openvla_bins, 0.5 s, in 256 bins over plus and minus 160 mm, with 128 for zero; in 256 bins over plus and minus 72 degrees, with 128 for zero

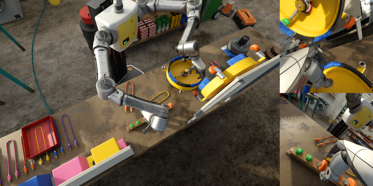R 39 176 964, 0 44 90, -47 -79 39, 35, tips 13 16 134, 16 86 136, 6 47 81, -11 43 71. L 407 -132 1021, 0 44 90, -80 -54 26, 34, tips 13 -16 134, 16 -86 135, 7 -47 80, -11 -43 71. Base. Camera 1024, 0 -44 -90

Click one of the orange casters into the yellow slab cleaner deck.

128 131 135 128 128 128 86 128 128 128 128 128 128 128 128 128 128 128 128 128 128 128 128 128 128 84 128 128 128 128 128 128 128 128 128 128 128 128 128 128 128
